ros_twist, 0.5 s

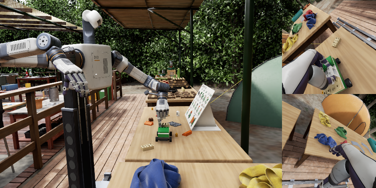R 359 -451 356, 0 0 -100, 100 0 0, 96, tips 15 -12 123, 21 106 124, 4 106 125, -13 107 122, -28 104 102. L 468 104 99, 0 -1 -100, -35 94 -1, 15, tips 14 -26 124, 15 -67 125, 7 -45 63, -10 -43 56, -22 -42 51. Base. Camera 985 -1054 468, -48 87 -15, 88 48 -4

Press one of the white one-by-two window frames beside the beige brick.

right_twist: {linear: {x: 0.000, y: 0.000, z: 0.000}, angular: {x: 0.00, y: 0.00, z: 0.00}}
right_gripper: {position: 0.096}
right_thumb: {thumb_x: 0.000, thumb_y: 0.000, thumb_z: 0.000}
right_index: {index_x: 0.000, index_y: 0.000, index_z: 0.000}
right_middle: {middle_x: 0.000, middle_y: 0.000, middle_z: 0.000}
right_ring: {ring_x: 0.000, ring_y: 0.000, ring_z: 0.000}
right_little: {little_x: 0.000, little_y: 0.000, little_z: 0.000}
left_twist: {linear: {x: -0.001, y: 0.001, z: -0.019}, angular: {x: 0.00, y: 0.00, z: 0.00}}
left_gripper: {position: 0.001}
left_thumb: {thumb_x: 0.002, thumb_y: -0.008, thumb_z: -0.004}
left_index: {index_x: 0.000, index_y: 0.004, index_z: -0.002}
left_middle: {middle_x: 0.000, middle_y: 0.000, middle_z: 0.000}
left_ring: {ring_x: 0.000, ring_y: 0.000, ring_z: 0.000}
left_little: {little_x: 0.000, little_y: 0.000, little_z: 0.000}
cmd_vel: {linear: {x: 0.000, y: 0.000}, angular: {z: 0.000}}
